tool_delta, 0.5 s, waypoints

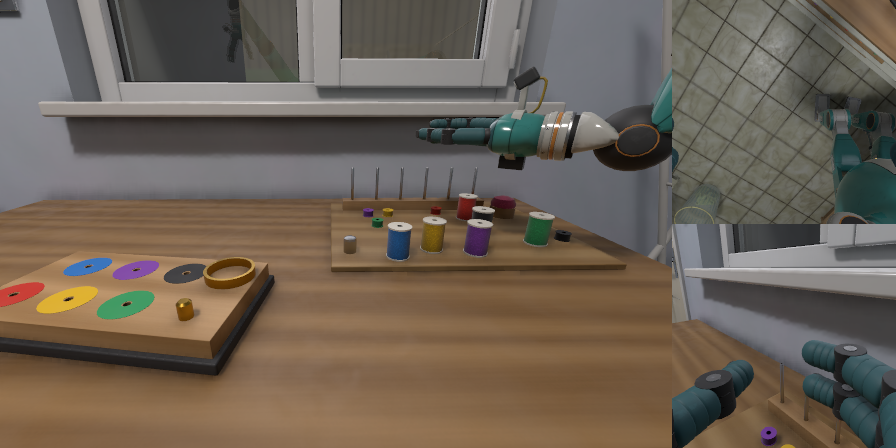R 159 24 500, -77 0 64, 64 -4 77, 29, tips 0 -28 146, 12 19 147, -12 19 147. L -468 -289 -78, 0 100 0, 83 0 56, 126, tips 0 75 145, 12 -74 147, -12 -74 147. Base. Head -34 20. Camera 191, 0 34 94, 100 0 0

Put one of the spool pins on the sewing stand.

R473561461486498502478t500517496i500490497m500490497 B500500500 E500500
